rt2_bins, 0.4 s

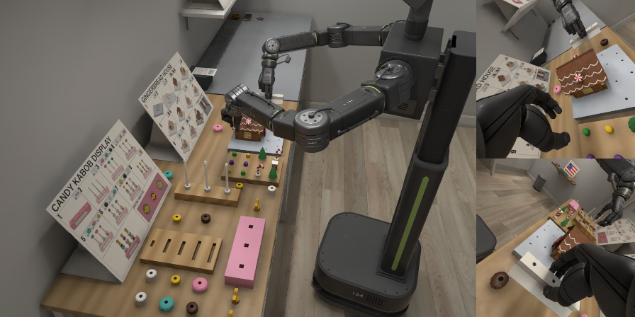R 562 -82 109, 0 -1 -100, -22 98 -1, 15, tips 13 25 104, 20 52 105, 5 53 105, -8 33 49, -18 33 44. L 559 273 161, 0 0 -100, -64 77 0, 30, tips 12 -18 104, 20 -60 105, 5 -60 105, -8 -34 56, -18 -33 50. Base. Camera 37 1373 969, 33 -71 -62, -91 -41 -1

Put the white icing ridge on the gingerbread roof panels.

0 133 204 166 128 128 128 254 128 128 128 128 128 128 128 128 128 128 128 127 128 128 127 128 128 128 128 128 128 160 128 128 128 128 128 128 128 128 128 128 128 128 128 128 128 128 128 128
